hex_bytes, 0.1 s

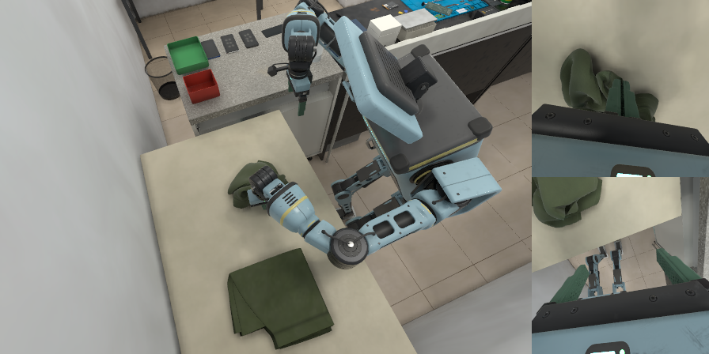R 86 733 715, 0 100 0, -24 0 97, 110. L -30 953 400, 0 100 1, -97 0 -23, 2. Base. Camera 1041, -3 88 48, 100 3 0

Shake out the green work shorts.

80080080080080080000080C808745800800800F63800800800
